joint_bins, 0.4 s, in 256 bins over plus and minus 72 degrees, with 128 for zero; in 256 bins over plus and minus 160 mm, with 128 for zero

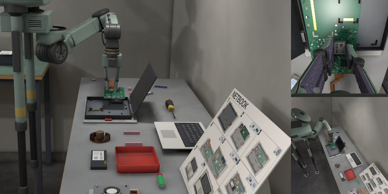R joints -53 108 74 140 -114 -87 3, 498 -105 83, 0 1 -100, -100 2 0, 22. Torso joints 599. Base. Camera 465 -2031 592, 9 96 -28, 100 -9 4

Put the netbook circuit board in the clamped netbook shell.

159 127 135 113 133 126 111 34 128 128 128 128
